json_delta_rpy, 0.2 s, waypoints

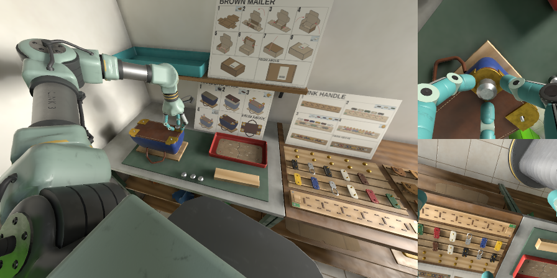R 330 -350 1117, 0 0 -100, 0 100 0, 142, tips 0 -82 147, 71 41 146, -71 41 146. L 459 431 959, 0 0 -100, 3 -100 0, 34, tips 0 25 146, 22 -12 147, -22 -12 147. Base. Camera 94 41 1405, 59 35 -72, 50 -86 0

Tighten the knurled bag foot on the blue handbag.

{"right": {"position": {"x": -0.1, "y": 0.0, "z": -0.1}, "thumb": {"thumb_x": 0.0, "thumb_y": 0.1, "thumb_z": 0.0}, "index": {"index_x": -0.3, "index_y": 0.0, "index_z": -0.2}, "middle": {"middle_x": 0.1, "middle_y": 0.1, "middle_z": 0.1}}, "left": {"position": {"x": 0.7, "y": 1.0, "z": -0.4}, "grip": 0.17, "thumb": {"thumb_x": 0.0, "thumb_y": -4.0, "thumb_z": 1.0}, "index": {"index_x": -5.0, "index_y": 3.0, "index_z": 0.0}, "middle": {"middle_x": 5.0, "middle_y": 3.0, "middle_z": 0.0}}}
